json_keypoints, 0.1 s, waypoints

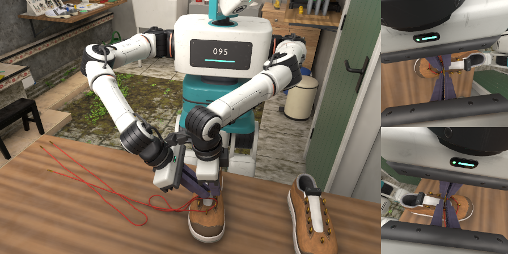R 520 -6 99, -20 61 -76, 97 1 -24, 9. L 524 25 113, -24 14 -96, -97 -1 24, 4. Base. Camera 1118 31 695, -83 -11 -54, -14 99 1
{"right": {"points": [544.2, -80.2, 190.2, 505.9, -6.7, 102.2, 534.5, -6.3, 95.0]}, "left": {"points": [552.8, 7.8, 227.8, 512.1, 24.5, 115.5, 535.1, 24.7, 109.7]}, "base": [0.0, 0.0, 0.000]}

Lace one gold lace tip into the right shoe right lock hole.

{"right": {"points": [543.5, -80.7, 190.1, 509.7, -7.1, 101.0, 529.6, -6.8, 96.0]}, "left": {"points": [553.4, 8.0, 226.8, 514.7, 24.4, 113.9, 534.1, 24.5, 109.1]}, "base": [0.4, 0.0, -0.001]}
